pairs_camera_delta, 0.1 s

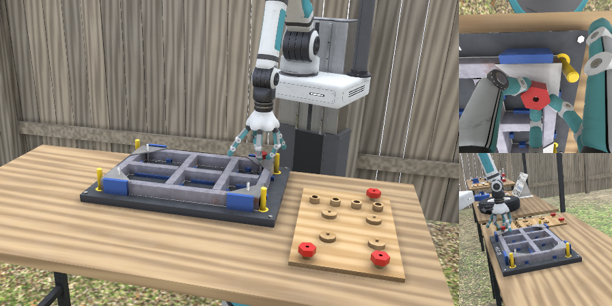R 104 3 1484, -2 93 36, 36 34 -87, 32, tips 0 -23 145, 99 -32 140, 15 21 146, -13 19 145, -97 -31 141. Base. Camera 597, 2 -94 -35

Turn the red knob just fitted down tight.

position x=+1 y=-1 z=+0 rotation rx=-0.4 ry=+23.9 rz=+9.1 grip=-15 thumb thumb_x=+0 thumb_y=+28 thumb_z=-20 index index_x=-2 index_y=+1 index_z=+1 middle middle_x=-17 middle_y=-23 middle_z=-17 ring ring_x=+15 ring_y=-21 ring_z=-15 little little_x=+5 little_y=+1 little_z=+3 | base forward=+0 left=+0 turn_left=+0.0
